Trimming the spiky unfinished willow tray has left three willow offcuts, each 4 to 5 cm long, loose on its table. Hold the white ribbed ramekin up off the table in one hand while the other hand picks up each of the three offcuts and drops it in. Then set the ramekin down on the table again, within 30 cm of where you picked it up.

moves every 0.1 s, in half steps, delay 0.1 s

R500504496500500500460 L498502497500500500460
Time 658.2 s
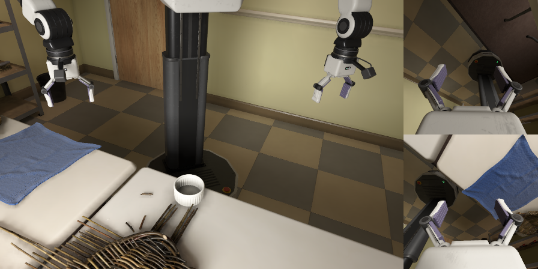C534 R412599435500600500406500465096e360507480 L605594448500600500406500465096e591470481

R499500487498498501460e501488495 L495500491498502501460
R498494471492498502460e505470485 L486498485496506500460
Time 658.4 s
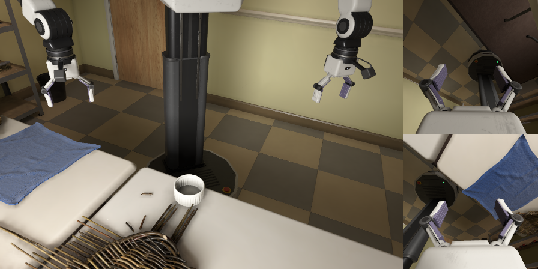C534 R412599435500600499406500465086e360507480 L604594448500600499406499465080e591470481

R497484445485494502460e519442465 L472492470492514502460
R501472425478490502467e530424454 L457486456486522504474
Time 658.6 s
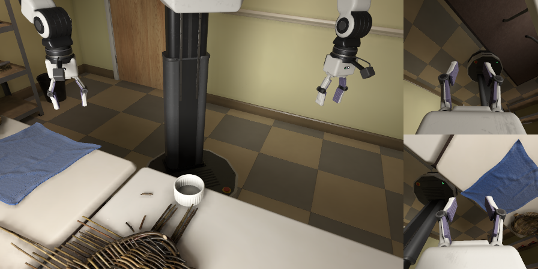C534 R412597431499600495407497464046e362502477 L602593446499600497405498469040e589470480

R508464413474484504500e539412446 L445482444481528507500
R518462410473482502500e547416446 L438482440479530508500
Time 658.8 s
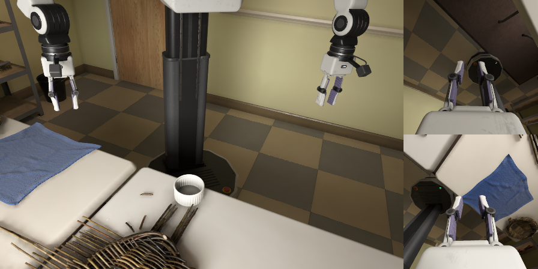C534 R412594425499599489408494461030e363498474 L598591442498600493403496475030e587469480

R529462412474478499500 L436480436479532508500
R541460417476476498500 L433478433477534509500
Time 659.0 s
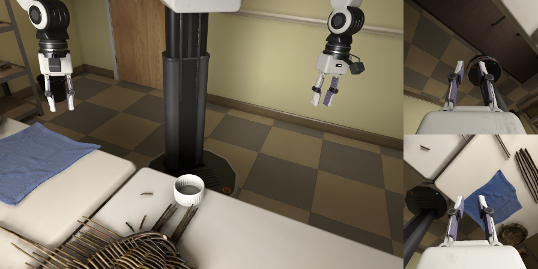C534 R414589415499598478412489454030e371485465 L591589435493599485401492488030e580468479

R552462424479474496500 L433478433477534509500
R562464432481472495500 L434478435477534509500
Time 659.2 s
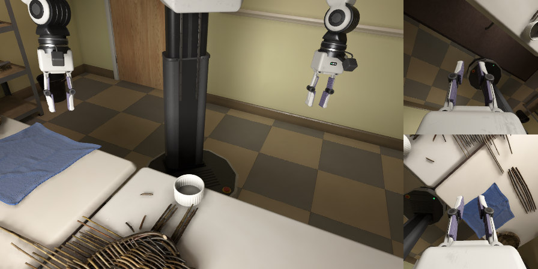C534 R419585407501596471416485448030e379477459 L584587429489597479401489501030e576468478

R571468440484470493500 L436478433477532509500
R580470447486468492500 L433478433476534510500
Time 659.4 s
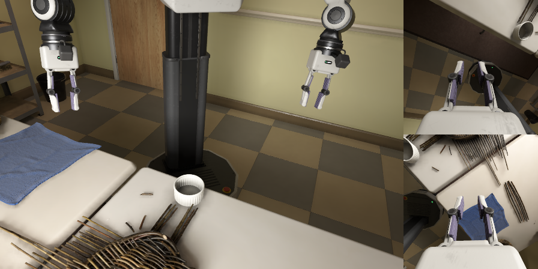C534 R426582402506594466421484441030e386472455 L578584424484595474402487512030e572468477

R588474456490466492500 L432476431475534508500
R594480466492464491500 L433478433477534509500
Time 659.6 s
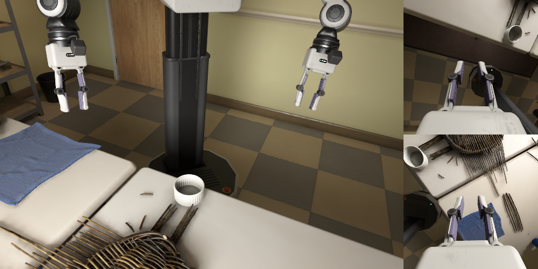C534 R435579398512592464428483433030e396467450 L572582417478592468404486524030e569469477

R602484475495462489500 L432478434477534509500
R607488487498462489500 L432478434477534509500
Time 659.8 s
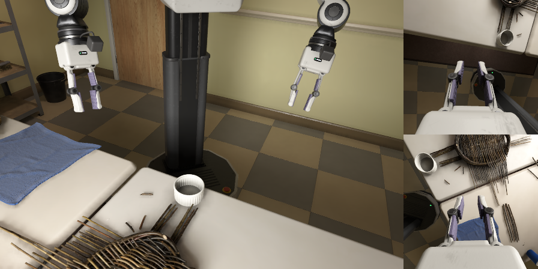C534 R445577395519591464436484425030e406463446 L565580411472589465408486536030e566470476

R611492498503462489500 L433478436477532509500
R615498512506460487500 L434478435477532509500
